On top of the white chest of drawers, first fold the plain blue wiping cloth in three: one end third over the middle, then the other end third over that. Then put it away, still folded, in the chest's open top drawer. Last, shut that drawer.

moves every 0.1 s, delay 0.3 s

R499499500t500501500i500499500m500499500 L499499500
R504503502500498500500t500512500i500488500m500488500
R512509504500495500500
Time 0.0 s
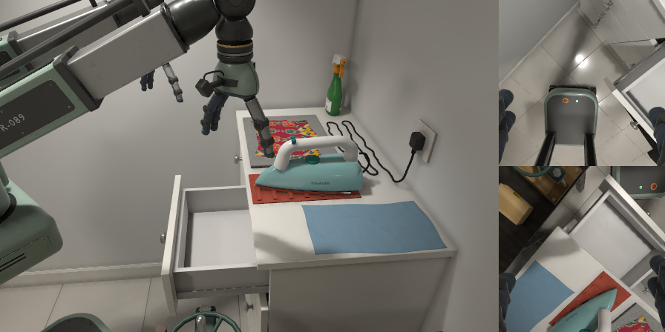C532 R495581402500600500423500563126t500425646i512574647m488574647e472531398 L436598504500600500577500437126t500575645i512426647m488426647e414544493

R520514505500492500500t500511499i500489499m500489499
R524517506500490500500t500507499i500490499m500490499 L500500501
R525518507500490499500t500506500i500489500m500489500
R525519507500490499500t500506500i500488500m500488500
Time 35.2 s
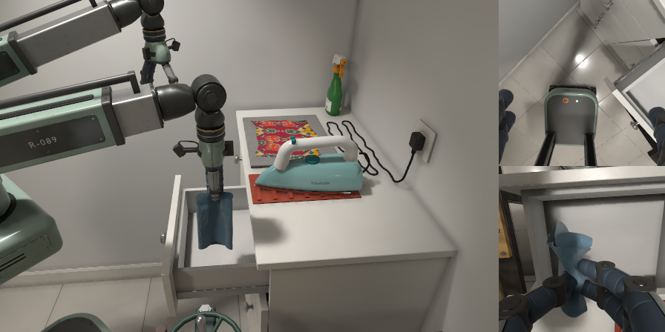C532 R480630420500600499491501600000t500488645i512504647m488504647e456571413 L436598504500600500577500437126t500575645i512426647m488426647e414544493

R498539515
R498536519
R497534523
R497532524
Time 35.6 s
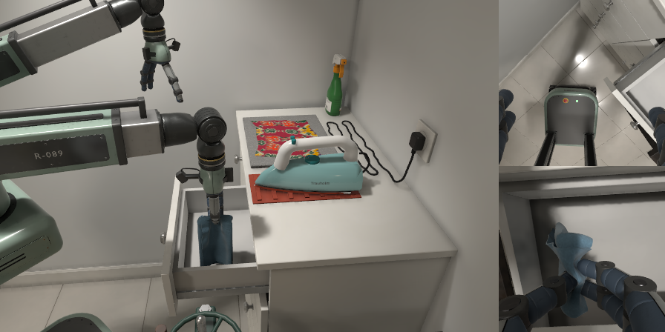C532 R480648422500600499491501600000t500488645i512504647m488504647e456585414 L436598504500600500577500437126t500575645i512426647m488426647e414544493

R497528524
R498524524
R498520524
R498518525
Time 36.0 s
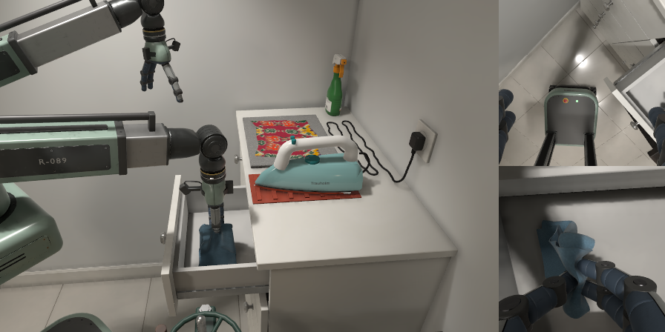C532 R479662430500600499491501600000t500488645i512504647m488504647e456598422 L436598504500600500577500437126t500575645i512426647m488426647e414544493

R498515524
R498513521
R498507513
R499503506
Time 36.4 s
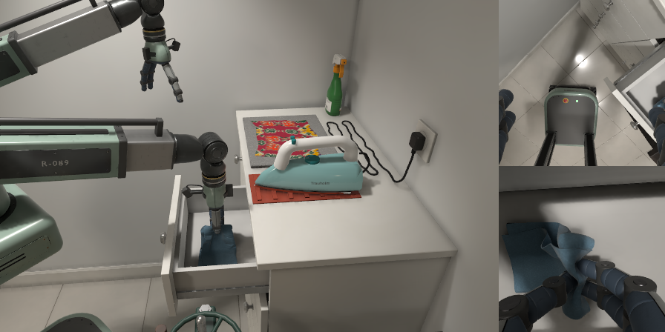C532 R478670439500600499491501600000t500488645i512504647m488504647e456604429 L436598504500600500577500437126t500575645i512426647m488426647e414544493

R499500502
hold
hold
Ri500489495
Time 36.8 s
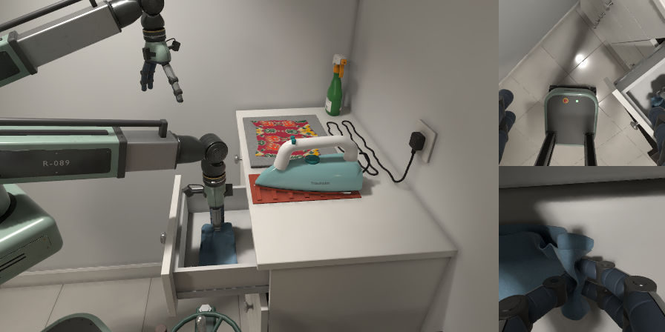C532 R477673443500600499491501600000t500488645i512504647m488504647e456606432 L436598504500600500577500437126t500575645i512426647m488426647e414544493

Rt500506496i500497497m500497497
Rt500495499i500511499m500511499
Rt500487500i500520500m500520500
Rt500484501i500521500m500521500
Rt500489502i500514501m500514501
Rt500495500m500506500
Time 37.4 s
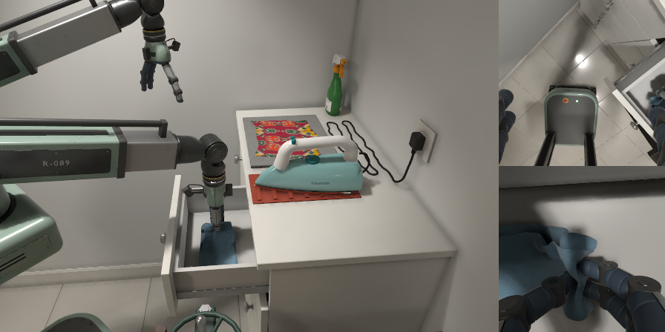C532 R477673444500600500491500600010t500484644i512511646m488512646e456606432 L436598504500600500577500437126t500575645i512426647m488426647e414544493

Rt500499500
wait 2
R500505500
R500512500
R500517499
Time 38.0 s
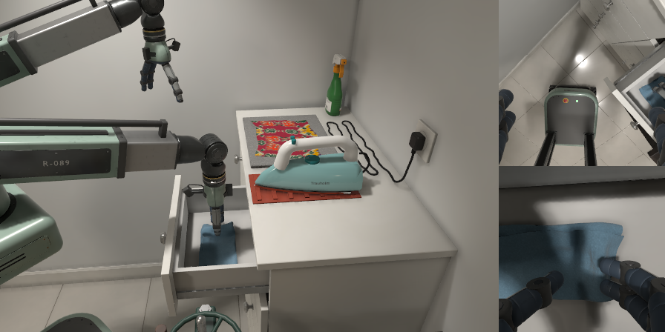C532 R477673444500600500491500600034t500474645i512525647m488525646e456606432 L436598504500600500577500437126t500575645i512426647m488426647e414544493

R499517500
R499513500
R499508500
R500501500
